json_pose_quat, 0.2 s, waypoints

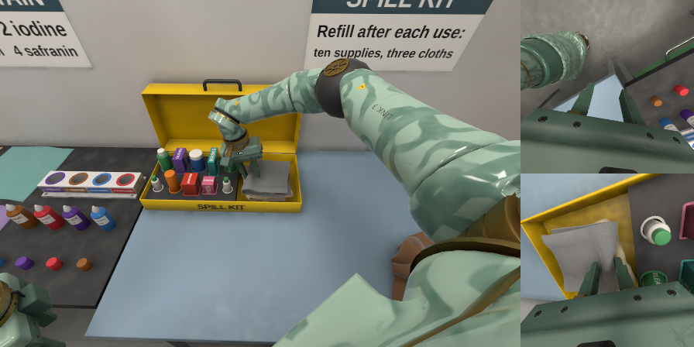R 539 -302 58, -17 -21 -96, 57 78 -26, 28. L 373 196 116, 0 0 -100, 99 17 0, 46. Base. Head -34 46. Camera 119 -45 567, 57 -39 -72, -57 -82 0
{"right": {"position": [0.539, -0.302, 0.058], "rotation": [0.047, -0.308, -0.942, 0.125], "gripper": 0.028}, "left": {"position": [0.373, 0.196, 0.116], "rotation": [0.000, -0.645, -0.764, -0.001], "gripper": 0.046}, "base": [0.000, 0.000, 0.000], "head": [-0.601, 0.801]}

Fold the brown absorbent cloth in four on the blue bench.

{"right": {"position": [0.541, -0.300, 0.058]}, "head": [-0.599, 0.801]}
